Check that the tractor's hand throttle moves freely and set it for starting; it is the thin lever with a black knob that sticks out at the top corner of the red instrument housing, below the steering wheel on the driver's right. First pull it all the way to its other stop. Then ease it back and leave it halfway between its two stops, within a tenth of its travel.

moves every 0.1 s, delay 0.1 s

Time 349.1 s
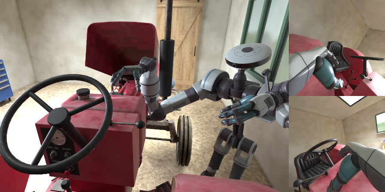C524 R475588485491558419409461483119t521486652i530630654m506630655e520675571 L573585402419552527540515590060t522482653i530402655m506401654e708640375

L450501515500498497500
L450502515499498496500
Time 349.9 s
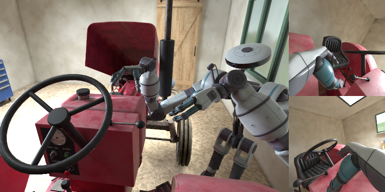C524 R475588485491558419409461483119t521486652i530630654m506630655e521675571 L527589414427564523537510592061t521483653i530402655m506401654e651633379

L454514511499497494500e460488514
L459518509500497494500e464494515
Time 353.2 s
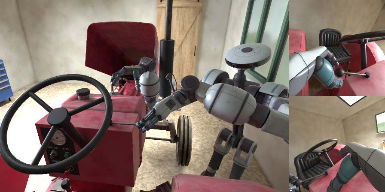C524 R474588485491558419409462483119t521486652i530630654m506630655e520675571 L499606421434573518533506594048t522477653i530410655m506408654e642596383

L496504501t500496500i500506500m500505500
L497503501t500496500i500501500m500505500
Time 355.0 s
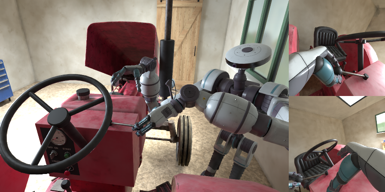C524 R475588486491558419409461483119t521486652i530630654m506630655e521675571 L492609414430564531544504590027t519467653i530418655m505423654e646606380

L475505472508511512500t506475493e504526496
L473505474509511511500e498523500
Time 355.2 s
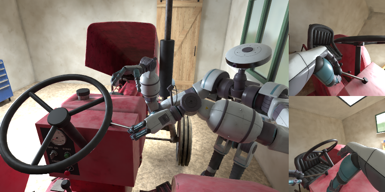C524 R475588485491558419409462483119t521486652i530630654m506630655e521675571 L488610410429558539550503586026t518467653i530418655m506422654e647609380

L471506477510511511500e491521503
L469505479510511510500e485519506
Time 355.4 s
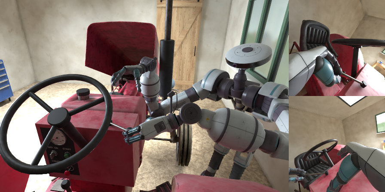C524 R475588485491558419409461483119t521486652i530630654m506630655e521675571 L484610406429550549558501582026t517467653i530418655m506422654e647613380

L470506482510509509500t510475493m500506497e479520508
L472505484509507508500
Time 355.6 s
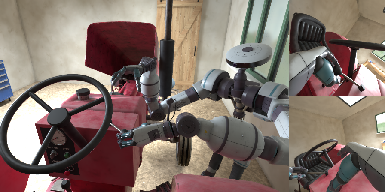C524 R475588485491558419409461483119t521486652i530630654m506630655e521675571 L478610403431542559565500576026t517467653i530418655m506423654e644617381

L477502485508506507500t508474493m500502499
L483500487507505505500i500511496m500501500
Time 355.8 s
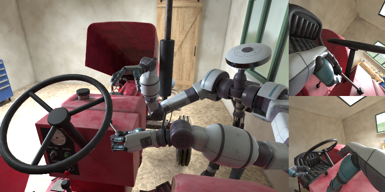C524 R475588485491558419409461483119t521486652i530630654m506630655e521675571 L472611401434534566570499571021t520466653i529421654m506428652e638622383

L487500489505503504500t507476493
L490499490504502503500
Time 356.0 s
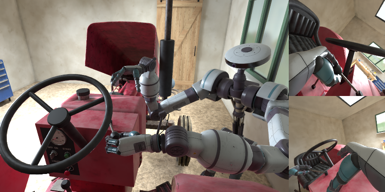C524 R475588486491558419409461483119t521486652i530630654m506630655e520675571 L468611400437528572575498566020t519465653i530421654m506428652e632628387

L494499491503501502500
Lt508477493
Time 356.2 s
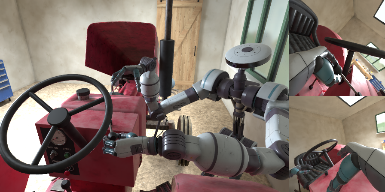C524 R475588486491558419409461483119t521486652i530630654m506630655e520675571 L467611400438526574576498565020t519465653i530421654m506428652e630629388

Lt505477493i500511497
hold
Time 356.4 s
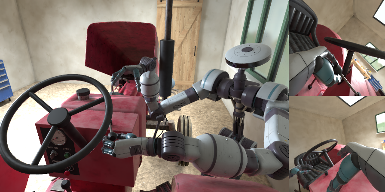C524 R475588486491558419409461483119t521486652i530630654m506630655e521675571 L466611399438525574576498564021t519466653i530422653m506428652e630630388

hold
L503497494499497499500t505476493
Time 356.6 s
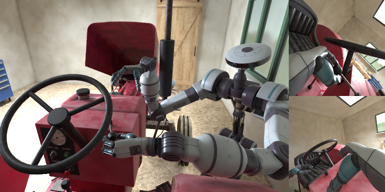C524 R475588486491558419409461483119t521486652i530630654m506630655e521675571 L466611399438525574576497565021t518467653i530423653m506428652e630630388

L509496496497494498500
L518495499494492497500e527468484
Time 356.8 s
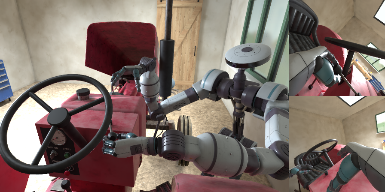C524 R474588486491558419409462483119t521486652i530630654m506630655e521675571 L467611400436528571574498568019t519464652i530420654m506428652e633627386

L526494503492491495500t505480495i499514496
L533493507491490493500t504480495i499520494m500503500
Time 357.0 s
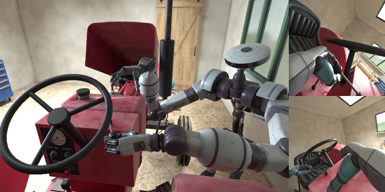C524 R473589485491558419409462483119t521486652i530630654m506630655e521675571 L469611400433532567570499571018t519462652i531418655m506428652e635623385

L535493510490489492500i499521493m500504499
L531492511491489493500e521477492
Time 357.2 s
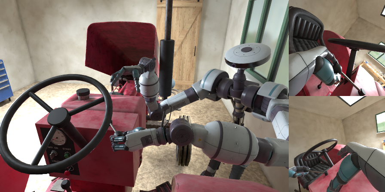C524 R474589485491558419409462483119t521486652i530630654m506630655e521675571 L475612402430540559564500577017t520461652i530417655m506429652e642616382

L526492511492491493500e515480495
L521492509494494494500e510484497
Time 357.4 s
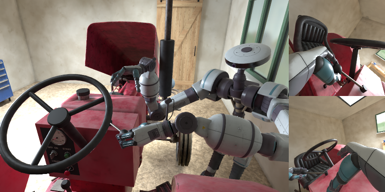C524 R474589485491558419409462483119t521486652i530630654m506630655e521675571 L480612405427547550557502582017t520461653i530418655m506430652e646612380

L517492506496496496500t502485495i499517495m500501499e507488499
L514492503498498498500t500495499i500506499m500501500
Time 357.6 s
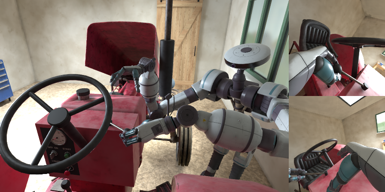C524 R474589485491558419409462483119t521486652i530630654m506630655e520675571 L482612407427552545554503584017t521461653i530418655m506431652e647609380

L511492501t500501500i500499500m500499500
hold
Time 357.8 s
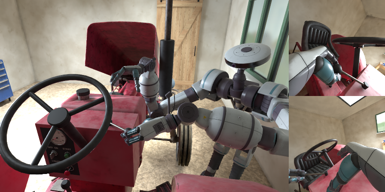C524 R474588485491558419409462483119t521486652i530630654m506630655e521675571 L484612407427553543552503585019t520462653i530415655m506430652e647607380

Lt501501500i500502499m500500499
Lt500501500i500503499m500500499
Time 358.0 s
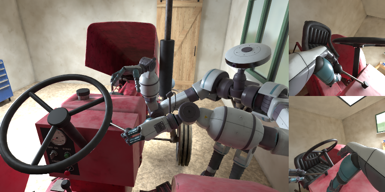C524 R474588485491558419409462483119t521486652i530630654m506630655e521675571 L485611407427553543553502585023t520463653i531412656m505427653e648607380

L503495500499500500500t500503500i500502499m500499499
L503495500t501507500i499498499m501491500
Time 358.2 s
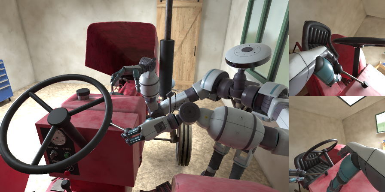C524 R474588485491558419409462483119t521486652i530630654m506630655e521675571 L485611407428553544553502585024t520464653i531412655m505427653e648607380

Lt501510500i499494499m501485500
Lt501511500i499491499m501486500
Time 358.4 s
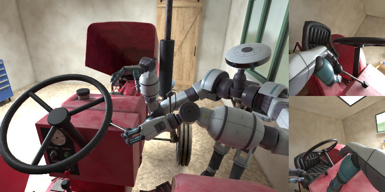C524 R474588485491558419409462483119t521486652i530630654m506630655e521675571 L485611407428554543553503585032t521468653i530410655m505421653e648607380

Lt500511500i499488499m501479500
Lt500510500i500490500m500485501
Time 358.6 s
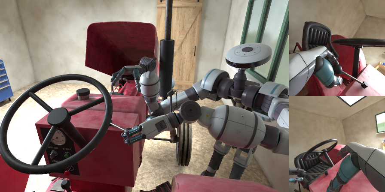C524 R475588485491558419409461483119t521486652i530630654m506630655e521675571 L486610407427554543553503585047t521475653i530404654m506411653e648607380

L501499499i500496500m500492501
L504496497500500499500i501502500m499500501
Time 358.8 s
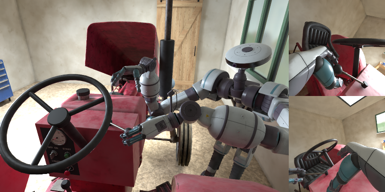C524 R475589485491558419409462483119t521486652i530630654m506630655e521675571 L486610407427554543553503585062t521481653i529397654m506400654e648607380

L510490495499500498500
L518485493498500497500i500504500
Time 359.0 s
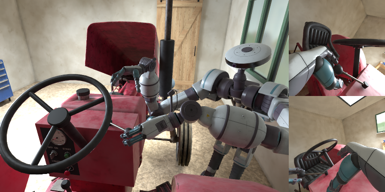C524 R474589485491558419409462483119t521486652i530630654m506630655e521675571 L487609406428554543553503585063t521483653i530398654m506400654e649606379

L524479492497500495500m500501500
L529475492496500493500e520477497
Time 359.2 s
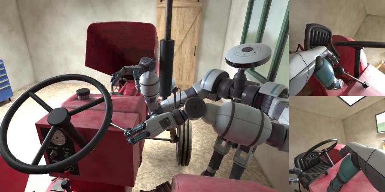C524 R475588485491558419409462483119t521486652i530630654m506630655e521675571 L491606405429557542553503585062t521483653i530400654m505401654e652604379

L531471494495500493500e521474498
L532470498495500493500e520476499
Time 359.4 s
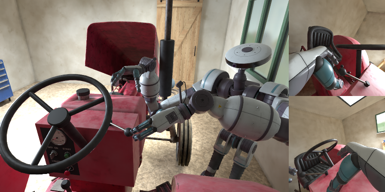C524 R475588485491558419409461483119t521486652i530630654m506630655e521675571 L498600403432562540553503585061t521483653i530401654m506401654e656600378

L530471500496500493500e517478500
L527474503497501493500e514480501
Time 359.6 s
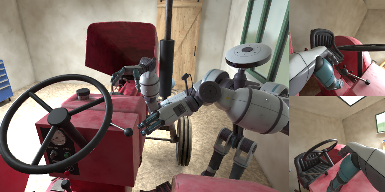C524 R475588485491558419409461483119t521486652i530630654m506630655e521675571 L505594403435566538552503585061t521483653i530401654m506401654e660595378

L521480502497501494500
L514485503498500496500
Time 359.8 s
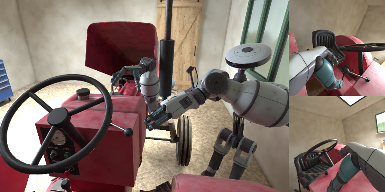C524 R475588485491558419409461483119t521486652i530630654m506630655e521675571 L512588404439570536553503585061t521483653i530401654m506401654e665589378

L508492502
L503496501
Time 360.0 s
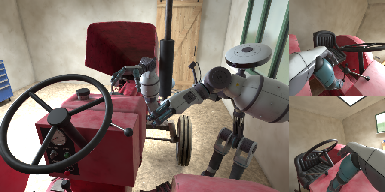C524 R475588485491558419409461483119t521486652i530630654m506630655e521675571 L513587404440571535553502585061t521483653i530401654m506401654e665588378

hold
hold
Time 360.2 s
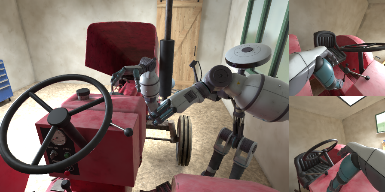C524 R475588485491558419409461483119t521486652i530630654m506630655e521675571 L514586404440572536553502585061t521483653i530401654m506401654e666588378

hold
hold
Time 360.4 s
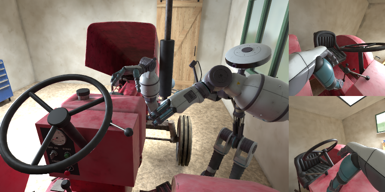C524 R475588485491558419409461483119t521486652i530630654m506630655e521675571 L514586404440572536553502585061t521483653i530401654m506401654e666588378

hold
hold
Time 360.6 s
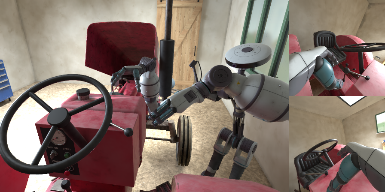C524 R475588485491558419409461483119t521486652i530630654m506630655e520675571 L514586404440572536553502585061t521483653i530401654m506401654e666588378

hold
hold
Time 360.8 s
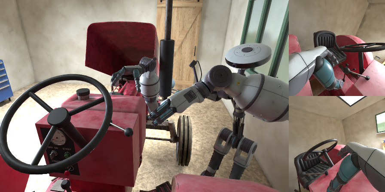C524 R475588485491558419409461483119t521486652i530630654m506630655e520675571 L514586404440572536553502585061t521483653i530401654m506401654e666588378

hold
hold
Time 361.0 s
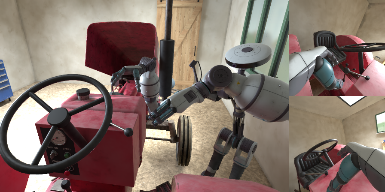C524 R475588485491558419409461483119t521486652i530630654m506630655e520675571 L514586404440572536553502585061t521483653i530401654m506401654e666588378

done
